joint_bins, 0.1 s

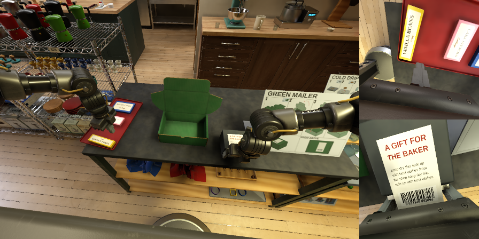R joints 85 32 -117 119 -64 -30 -8, 448 -225 29, 23 0 -97, 1 -100 0, 93. L joints 93 48 -116 97 -67 0 38, 507 384 75, 0 0 -100, 99 -17 0, 0. Torso joints 763. Base. Camera 123 7 655, 64 6 -76, 10 -100 0

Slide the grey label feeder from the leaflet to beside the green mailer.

130 127 126 121 132 132 122 215 128 128 128 128 128 128 128 0 128 128 128 128
